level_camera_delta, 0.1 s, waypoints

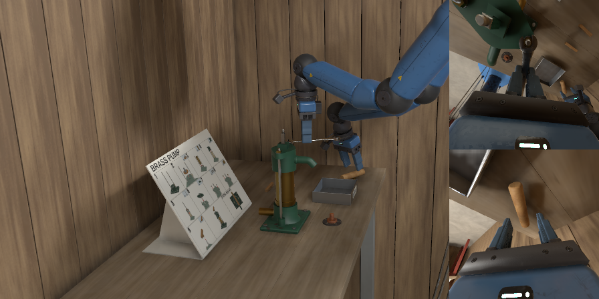R 435 652 1983, 29 94 18, -56 1 83, 52. L 226 460 1688, -1 100 3, 4 -3 100, 14. Base. Camera 1497, -2 27 96, 100 6 0

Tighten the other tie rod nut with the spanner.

R500498497501500500500 L498500481496516500486 B500500500
